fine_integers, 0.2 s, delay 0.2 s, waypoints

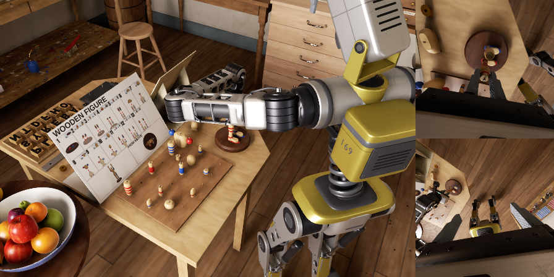R 391 -94 546, 0 0 -100, 0 -100 0, 110. L 412 209 129, 1 0 -100, -73 -68 0, 21. Base. Camera -551 577 983, 70 -20 -68, -27 -96 0
39077,-9434,54634,-31409,8,-26,11000,41168,20879,12866,-28788,12541,-101,2122,0,0,0

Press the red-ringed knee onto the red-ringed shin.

39313,-9452,54589,-31414,15,-1,11000,41099,20935,11575,-28819,12589,-51,0,-14,-6,1
